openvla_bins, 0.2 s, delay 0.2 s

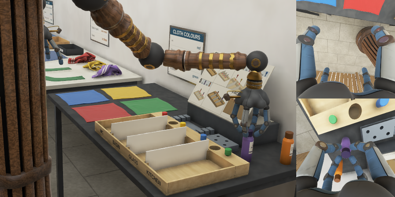R 403 129 1598, -4 96 29, 55 -22 81, 43, tips 0 -31 179, 32 0 179, 0 31 179, -32 0 179. L -545 -193 2011, -3 96 28, 99 7 -13, 195, tips 0 110 179, 110 0 179, 0 -110 179, -110 0 179. Base. Camera 1521, 3 -96 -29

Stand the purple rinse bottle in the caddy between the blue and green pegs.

128 129 128 128 128 128 57 128 128 128 128 128 128 128 128 128 128 128 128 128 128 128 128 128 128 255 128 128 128 128 128 128 128 128 128 128 128 128 128 128 128
